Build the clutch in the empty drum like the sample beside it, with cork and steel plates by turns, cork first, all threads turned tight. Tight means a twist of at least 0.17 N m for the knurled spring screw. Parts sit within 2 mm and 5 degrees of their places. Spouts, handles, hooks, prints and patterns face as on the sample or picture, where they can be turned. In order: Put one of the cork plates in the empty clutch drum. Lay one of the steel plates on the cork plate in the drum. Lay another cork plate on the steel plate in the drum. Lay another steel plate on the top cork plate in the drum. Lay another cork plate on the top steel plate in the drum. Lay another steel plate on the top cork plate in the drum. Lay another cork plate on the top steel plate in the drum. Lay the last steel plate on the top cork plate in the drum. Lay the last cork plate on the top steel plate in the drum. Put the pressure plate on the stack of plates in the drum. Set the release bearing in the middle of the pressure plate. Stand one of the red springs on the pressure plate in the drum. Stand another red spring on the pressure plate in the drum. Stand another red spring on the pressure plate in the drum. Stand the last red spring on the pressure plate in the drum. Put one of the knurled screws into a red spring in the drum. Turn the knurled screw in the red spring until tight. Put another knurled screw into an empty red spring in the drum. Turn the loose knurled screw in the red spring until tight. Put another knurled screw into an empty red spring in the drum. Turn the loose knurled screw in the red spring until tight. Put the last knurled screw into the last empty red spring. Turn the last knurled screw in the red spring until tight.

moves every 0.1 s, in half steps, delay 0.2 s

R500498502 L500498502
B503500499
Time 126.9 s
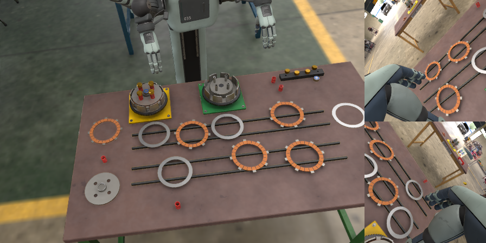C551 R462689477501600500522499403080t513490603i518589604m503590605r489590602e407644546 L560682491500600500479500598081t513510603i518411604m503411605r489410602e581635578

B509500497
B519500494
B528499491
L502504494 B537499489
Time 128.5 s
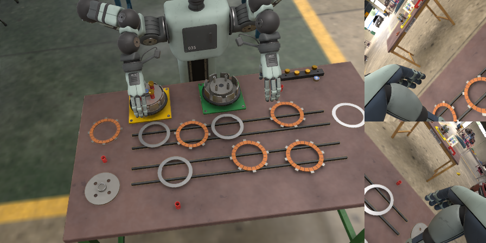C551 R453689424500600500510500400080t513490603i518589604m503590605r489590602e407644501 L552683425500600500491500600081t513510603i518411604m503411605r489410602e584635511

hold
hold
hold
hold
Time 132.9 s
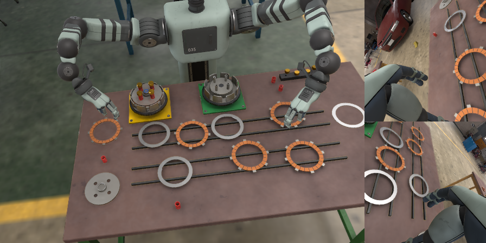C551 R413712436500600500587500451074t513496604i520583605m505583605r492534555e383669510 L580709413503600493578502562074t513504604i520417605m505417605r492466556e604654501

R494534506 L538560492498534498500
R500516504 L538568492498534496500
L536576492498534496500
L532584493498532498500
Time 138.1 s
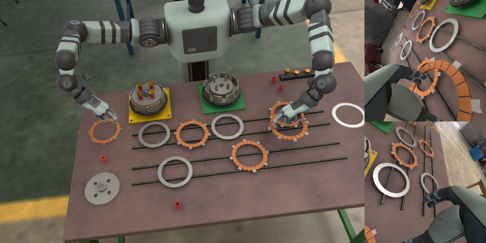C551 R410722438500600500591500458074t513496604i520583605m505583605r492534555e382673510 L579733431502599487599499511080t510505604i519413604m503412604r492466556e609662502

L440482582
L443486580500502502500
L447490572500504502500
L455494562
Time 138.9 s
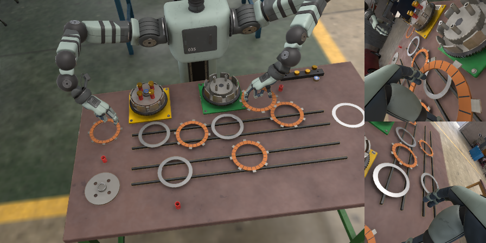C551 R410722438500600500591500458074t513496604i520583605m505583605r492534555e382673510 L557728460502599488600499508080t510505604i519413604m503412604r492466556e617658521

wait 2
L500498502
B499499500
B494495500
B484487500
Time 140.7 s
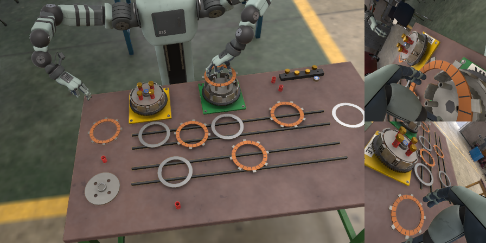C551 R376722473500600500591500458074t513496604i520583605m505583605r492533555e349673544 L522728497502599488600499508080t510505605i519413604m503412604r492466556e584658556

hold
hold
hold
hold
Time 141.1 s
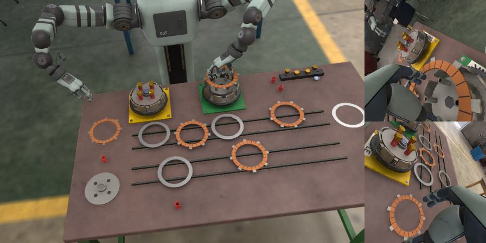C551 R378722471500600501591500458074t513496604i520583605m505583605r492534555e349673544 L524729495502599489600499509080t510505605i519413604m503412604r492466556e585658556

hold
hold
hold
L502510502
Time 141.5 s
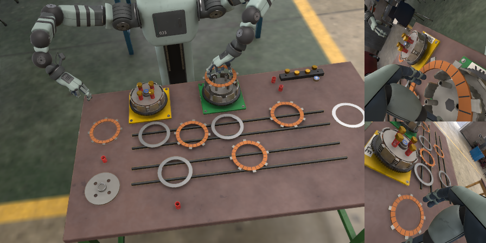C551 R377722472500600500591500458074t513496604i520583605m505583605r492533555e349673544 L523729496502599489600499509080t510505605i519413604m503412604r492466556e585658556

L504522500
L504530498
L504534498
L504534500
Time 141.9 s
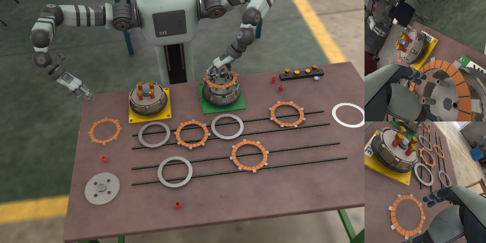C551 R377722472500600500591500458074t513496604i520583605m505583605r492533555e349673544 L524732495502599489600499508080t510505605i519413604m503412604r492466556e585659554

L502530502
L500524504
L502518504
L502508502
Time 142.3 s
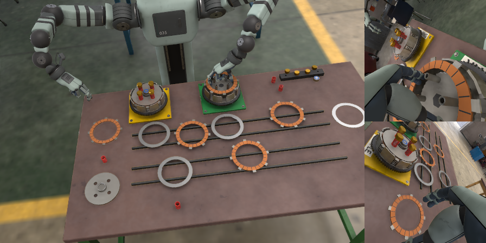C551 R377722472500600500591500458074t513496604i520583605m505583605r492533555e349673544 L524739495502599489600499508080t510505605i519413604m503412604r492466556e585661552

hold
hold
L500500502t503499500i501505501m502504501
Li501503501m502503501
Lt502490502i501507502m501507501r500500499
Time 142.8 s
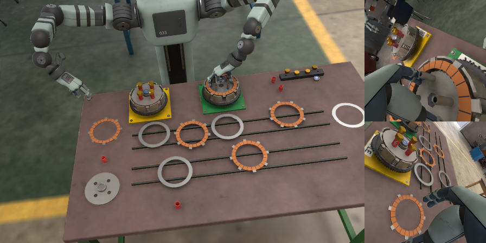C551 R377722472500600500591500458074t513496604i520583605m505583605r492534555e349673544 L524741495502599489600499508080t510505605i519413604m503412604r492466556e585662551

Lt501480503i500511502m501511501r500500497
Lt501478502i500513502m500512501
Lt501488500i500510501m500506500r500500497
L504504502502500500500t501491499i500507500m500503500
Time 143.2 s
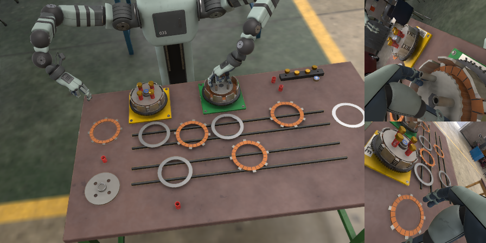C551 R377722472500600500591500458074t513496604i520583605m505583605r492533555e349673544 L524741495501599488600500508066t512497606i520417606m505419605r492466555e585662551

Lt501492498i500506500m500503500r500500498
Lt501497499i500502500m500502500r500500498
Lt501504500i500499500m500498500r500500498
Lt500510500i500497500m500496500r500500498
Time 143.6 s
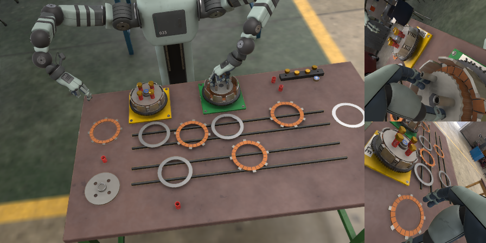C551 R377722472500600500591500458074t513496604i520583605m505583605r492534555e349673544 L524740495501599489600500508046t512485606i520426607m505427606r492466552e585662551

L502502502t500510500i500496500m500496500
L502482502t500510499i500495499m500496499r500500501
L498460500t500510499i500494499m500495500r500500504
L480448489498494500500t500511499i500494499m500494500r500501505
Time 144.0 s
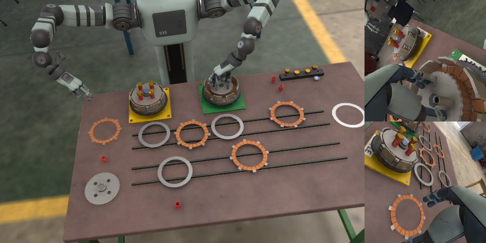C551 R377722472500600500591500458074t513496604i520583605m505583605r492533555e349673544 L524740495501599489600500508053t513490606i519426607m505424606r492466549e585662551

L461450476500488500500r500500505
L440466459500484498500
L422482447500480498500
L414494440498478500500
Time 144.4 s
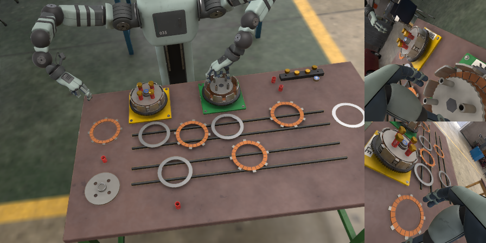C551 R377722472500600500591500458074t513496604i520583605m505583605r492534555e349673544 L520731492502599489599500513072t513503605i520418605m505418606r492467554e582657551

L412498442498476502500
L414500442498476502500e431492429
L414502442498478500500e425498431
L416506442498478500500
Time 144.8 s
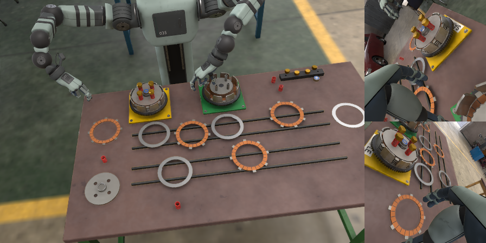C551 R377722471500600500591500458074t513496604i520583605m505583605r492534555e349673544 L502729480504599490596499529074t513504605i520418605m505417605r492466556e569651536

L416510442498476500500
L418512442498478500500
L418516444498478500500
L418520444498478502500
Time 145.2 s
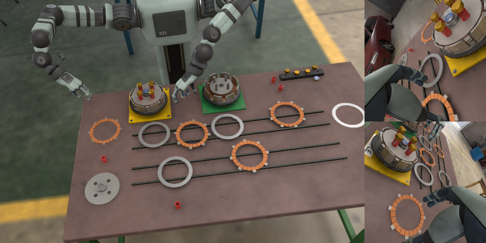C551 R377722472500600500591500458074t513496604i520583605m505583605r492533555e349673544 L482730467506599490589499545074t513504605i520418605m505417605r492466556e551651522

L420526445498478500500
L422534447498478500500
L426542451498480500500
L442550459498484500500
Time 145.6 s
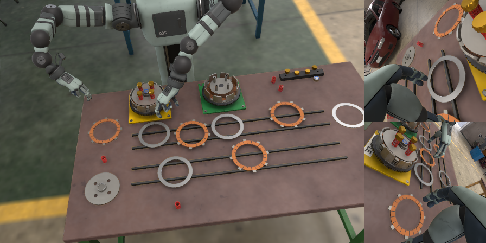C551 R377722472500600500591500458074t513496604i520583605m505583605r492534555e349673544 L464735454508599491581499559074t513504605i520418605m505417605r492466556e530655512

L459554472498488500500
L477550485
L492538494498498502500
L500522500
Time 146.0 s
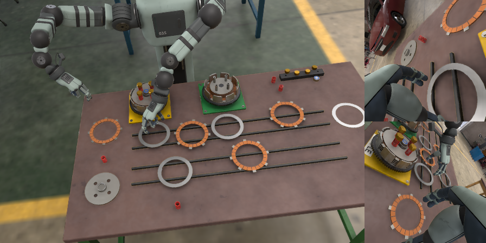C551 R377722472500600500591500458074t513496604i520583605m505583605r492533555e349673544 L450746445509599492573499569074t513504605i520418605m505417605r492466556e513666507

hold
hold
hold
hold
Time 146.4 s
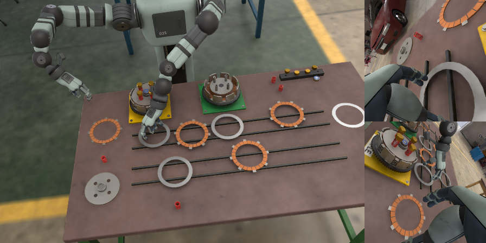C551 R377722472500600500591500458074t513496604i520583605m505583605r492534555e349673544 L449752444509599491572500569074t513504605i520418605m505417605r492466556e511671506

hold
L504498500
hold
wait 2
L500510508e498516494
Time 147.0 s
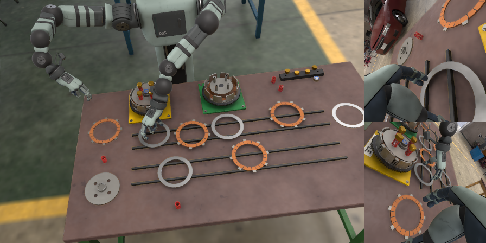C551 R377722472500600500591500458074t513496604i520583605m505583605r492533555e349673544 L449752443508599491572500569074t513504605i520418605m505417605r492466556e511671506

L497524512
L498530510
L500526506
L502514502
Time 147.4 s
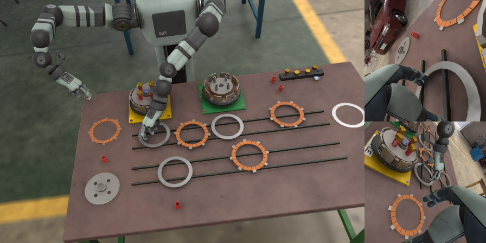C551 R377722472500600500591500458074t513496604i520583605m505583605r492533555e349673544 L449755444508599492572500569074t513504605i520418605m505417605r492466556e511673505

L502504502
hold
hold
Lt498509498i499492498m498490499
Li499490497
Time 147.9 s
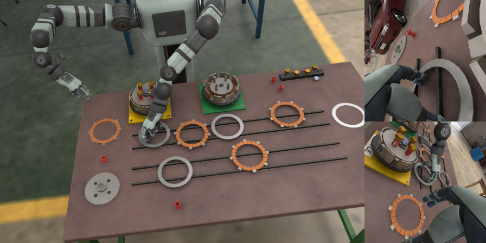C551 R377722472500600500591500458074t513496604i520583605m505583605r492533555e349673544 L449758445509599491572500569074t513504605i520418605m505417605r492466556e511675504

Lt498510497i500490497m499490498
Lt499512496i500490497m499490498
Lt499515494i500490496m498490497
Lt499519493i500490496m498490498
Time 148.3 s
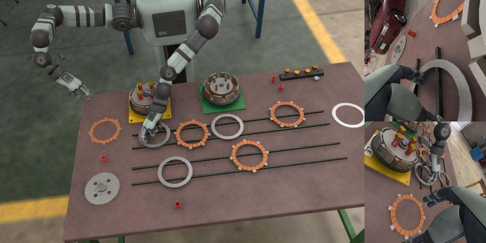C551 R377722472500600500591500458074t513496604i520583605m505583605r492534555e349673544 L448758445509599492572500569080t511504605i518412604m504412605r492466556e511675504

Lt500521491i500494497m498490497
Lt501522490i501496498
Lt501521491i502493497
hold
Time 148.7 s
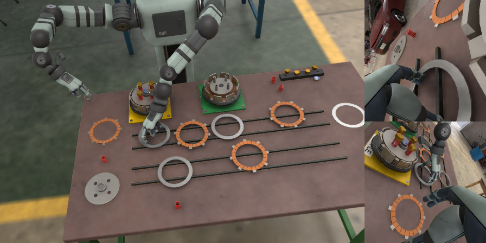C551 R377722472500600500591500458074t513496604i520583605m505583605r492533555e349673544 L448758445509599491572500569080t510505605i518413604m503412605r492466556e511675504

hold
L502480502
L502458502
L502436502
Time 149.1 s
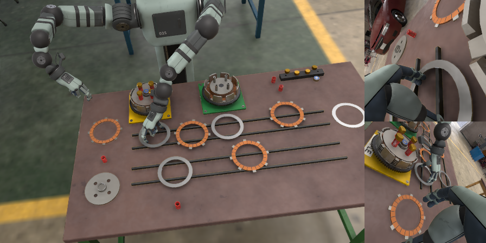C551 R377722472500600500591500458074t513496604i520583605m505583605r492533555e349673544 L448758445508599492572500569080t511506604i518413605m503413605r492466556e511675504

L504422504
L510408508
L519404515502504500500
L547422532502510500500
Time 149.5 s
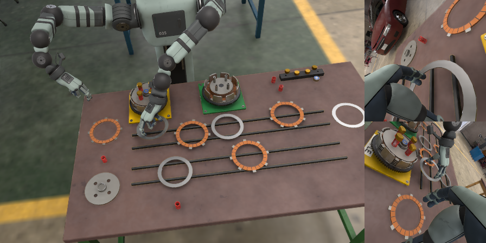C551 R377722472500600500591500458074t513496604i520583605m505583605r492534555e349673544 L449744445508599491572500569081t511506604i519412604m503413605r492466556e512667507

L572446549500516500500e589454522
L588466558500520500500e603464524
L592476560500522502500
L591484562500522500500
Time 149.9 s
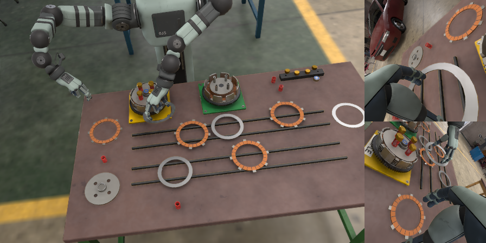C551 R377722472500600500591500458074t513496604i520583605m505583605r492533555e349673544 L460729452508599491578500563081t511507604i519412604m503413605r492466556e524655512

L589488562502522500500
L589490562502522500500
L591494562502522500500
L591496564500522500500
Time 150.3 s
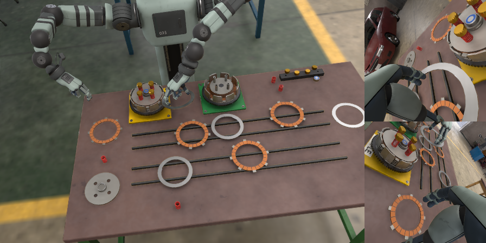C551 R377722472500600500591500458074t513496604i520583605m505583605r492534555e349673544 L479726465506599490587500549081t511507604i519412604m503413605r492466556e547649521

L591498562500520500500e586516560
L591500562502520500500
L591504562502522500500
L590508560500522500500
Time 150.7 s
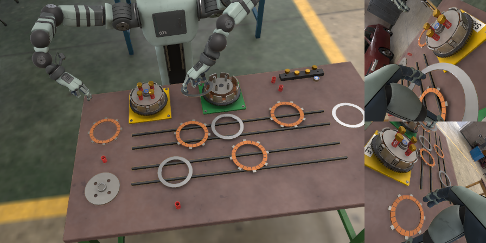C551 R377722472500600500591500458074t513496604i520583605m505583605r492533555e349673544 L499725478504599489594500534081t511507604i519412604m503413605r492466556e566650534

L588514558500520500500
L574524551502518500500
L558534541502514500500
L533540523
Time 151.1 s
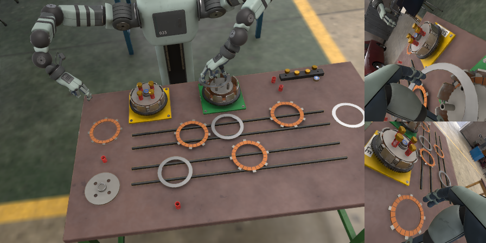C551 R377722472500600500591500458074t513496604i520583605m505583605r492533555e349673544 L518728491501599488598501519081t511507604i519412604m503413605r492466556e582657550

L512538509500502498500
L502524502
hold
L500500502
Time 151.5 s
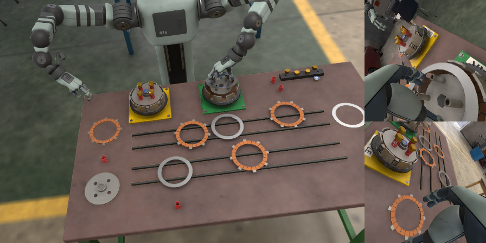C551 R377722472500600500591500458074t513496604i520583605m505583605r492533555e349673544 L524736495501599489599500514081t511507604i519412604m503413605r492466556e586662555

hold
L502500502502500500500
L502502498514500501500
L500506494526500503500
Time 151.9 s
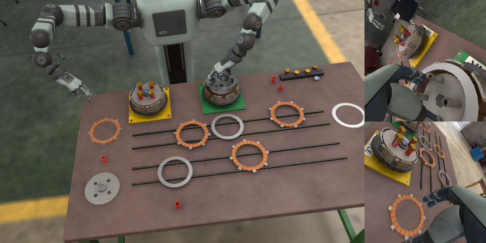C551 R377722472500600500591500458074t513496604i520583605m505583605r492533555e349673544 L524736495502599489599500514081t511507604i519412604m503413605r492466556e586662554

L500510492532500503500
L502510496530500501500
L502512500518500501500
L502514502
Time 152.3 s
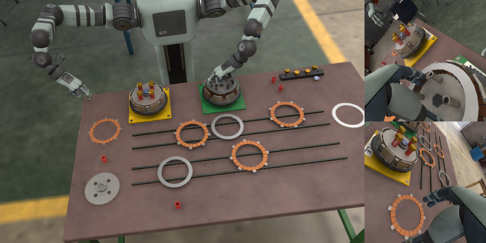C551 R377722472500600500591500458074t513496604i520583605m505583605r492533555e349673544 L524738494500600508599499514081t511507604i519412604m503413605r492466556e583660547

hold
L502502502
Lt501512496i500490496m502490498
Lt501511496
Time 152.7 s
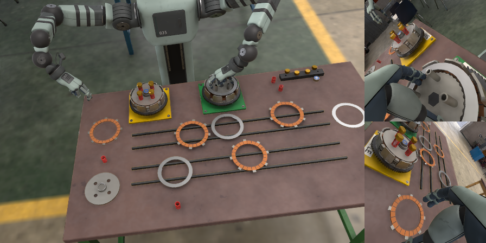C551 R377722472500600500591500458074t513496604i520583605m505583605r492533555e349673544 L524740494499599513599499514081t511506604i519412604m503413605r492466556e581661543

Lt502499500i501506501m502503500
Lt501498500i501508502m502506501
Lm501503501
Lt501492502i500506502m500504501r500500498
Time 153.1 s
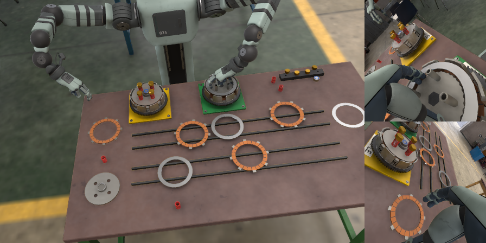C551 R377722472500600500591500458074t513496604i520583605m505583605r492533555e349673544 L524740494499599513599499514080t512506605i519413604m505413605r492466556e581661543

Lt501492502m500504501
Lt501492502i500504501m500505501r500500497
Lt500494500i500503500
Lt500495500i500503500m500505500r500500498
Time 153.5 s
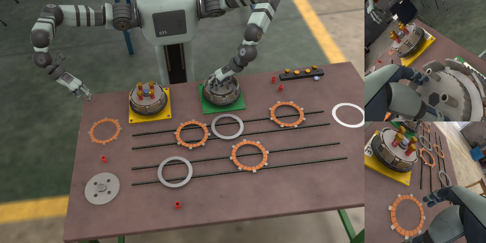C551 R377722472500600500591500458074t513496604i520583605m505583605r492534555e349673544 L524740494499599512599499514067t513497607i520421607m505415605r492466554e581661543

Lt500495500i500502500m500505500r500499498
Lt500494499i500503500m500506500
Lt500494499i500504500m500506500r500499498
Lt500494499i500504500m500507500
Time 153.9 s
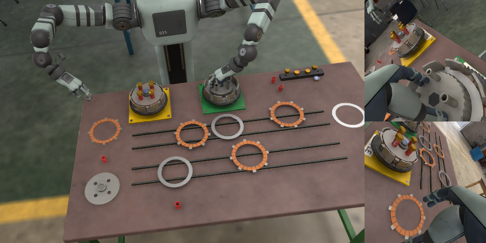C551 R377722472500600500591500458074t513496604i520583605m505583605r492534555e349673544 L524740494499599513599499514057t513491607i520424607m505419605r492466551e581661543

Lt500516498i500493499m500498500r500501505
Lm500496500r500501505
Lm500495500r500501504
Lm500495500r500500502
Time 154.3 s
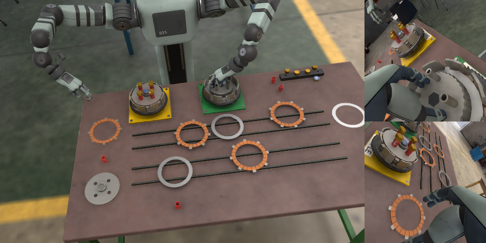C551 R377722472500600500591500458074t513496604i520583605m505583605r492534555e349673544 L524740494499599513599499514058t513493606i520424606m505422605r492466553e581661543

Lr500500501
L500498502i500498500m500495500
L500478502t500502500m500495500
L498456500
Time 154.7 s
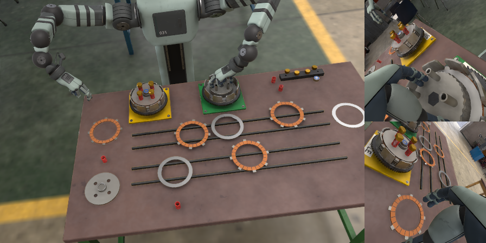C551 R377722472500600500591500458074t513496604i520583605m505583605r492533555e349673544 L524740494499599513599499514071t513503604i520419606m505418605r492466555e581661543

L490440490498500500500m500501500e492484506
L481438473496502500500
L466458449492506500500m500502500
L451480426490508500500
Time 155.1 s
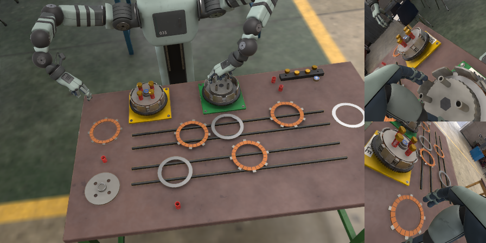C551 R377722472500600500591500458074t513496604i520583605m505583605r492533555e349673544 L523731492500599512599499514076t513504604i520418606m506415605r492466556e580658545

L443500418488506499500m500501500
L443508418488506499500
L447516420488508499500
L447522422486508501500
